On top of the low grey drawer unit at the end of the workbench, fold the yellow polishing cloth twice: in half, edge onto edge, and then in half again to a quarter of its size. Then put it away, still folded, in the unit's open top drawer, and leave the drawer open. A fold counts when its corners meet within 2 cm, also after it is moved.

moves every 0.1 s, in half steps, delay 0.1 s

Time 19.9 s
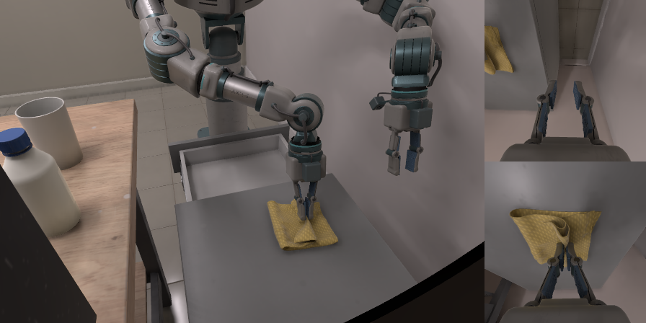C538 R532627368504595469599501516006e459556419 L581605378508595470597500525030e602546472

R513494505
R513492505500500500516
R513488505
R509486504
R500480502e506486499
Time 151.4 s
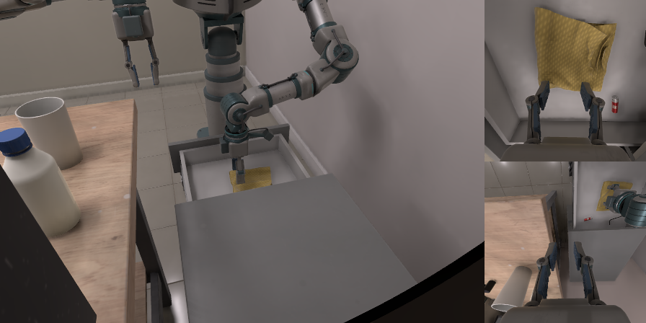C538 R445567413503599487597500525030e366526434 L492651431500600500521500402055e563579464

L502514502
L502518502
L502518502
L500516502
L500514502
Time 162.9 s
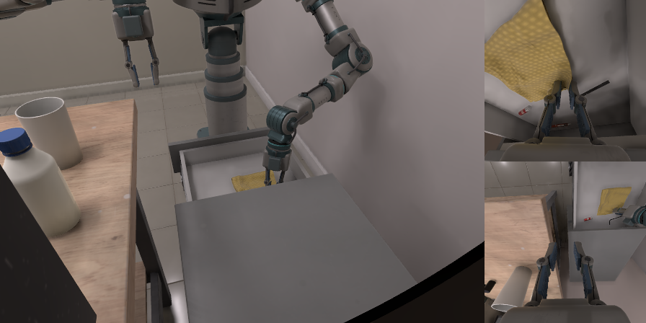C538 R445567413503599487597500525030e366526434 L516657416489597478596505472013e580587482

L502476502
L502470502
L497468505503502497512e505486485
L490468510508506493500e495484476
L483470513510508492513e486488472
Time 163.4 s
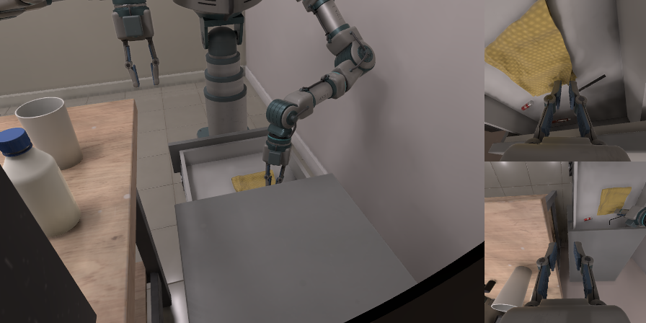C538 R445567413503599487597500525030e366527434 L516653417489597478596504472013e581585481

L485480513510506492500
L487488512510506494500
hold
L497498503502502498500
hold
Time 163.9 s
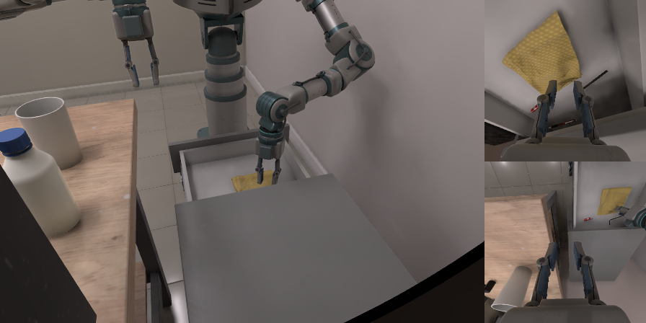C538 R445567413503599487597500525030e366527434 L513648419495599487594500466030e579583476

hold
L501476506
L499452512502500498513
L499430516504500499500
L500418518506500499529
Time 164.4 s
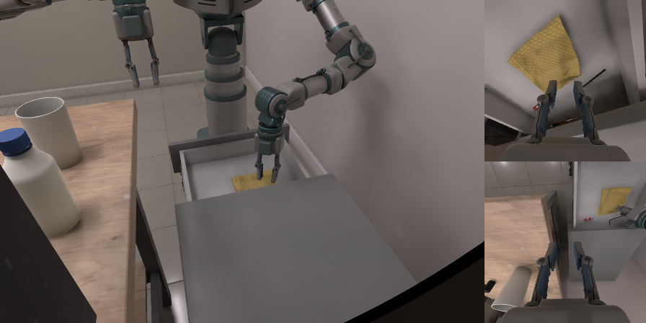C538 R445567413503599487597500525030e366527434 L512643421496599488594500466030e579582475

L511412525507500497500
L522412529507500497518
L532416532e535464499
L543418528504500499518
L549428527504500499500
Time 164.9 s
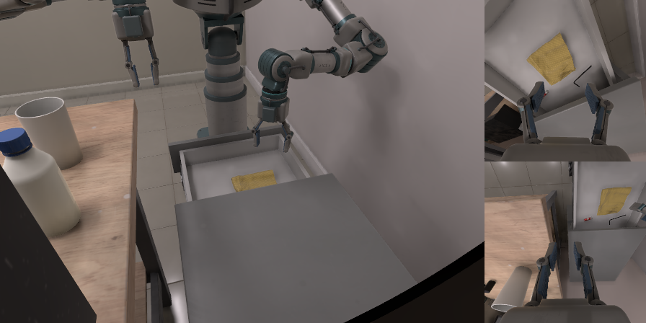C538 R445567413503599487597500525030e366526434 L515623426497600492594500466072e586574473

L554438526
L547454520
L536468514504500499500
L521484509
L507494504
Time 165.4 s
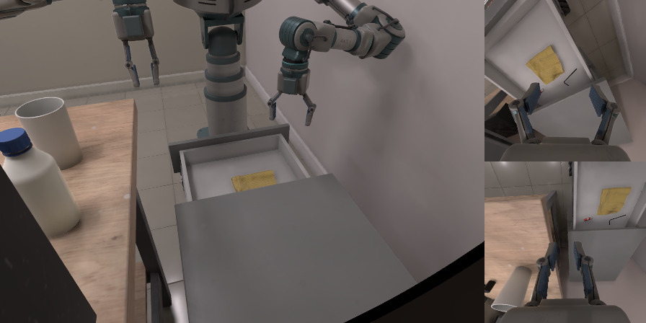C538 R445567413503599487597500525030e366526434 L529606432498600495594500466085e597567478

hold
hold
hold
hold
hold
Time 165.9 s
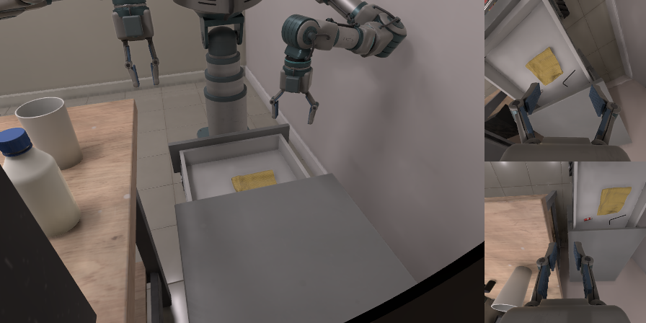C538 R445567413503599487597500525030e366526434 L529606433498600496594500466085e597567478

hold
hold
hold
hold
hold
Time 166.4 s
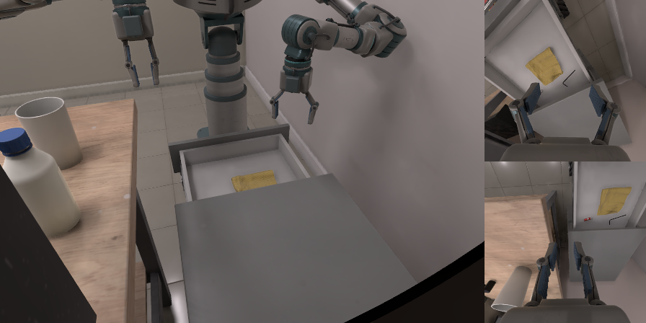C538 R445567413503599487597500525030e366526434 L529606433498600496594500466085e597567478

done
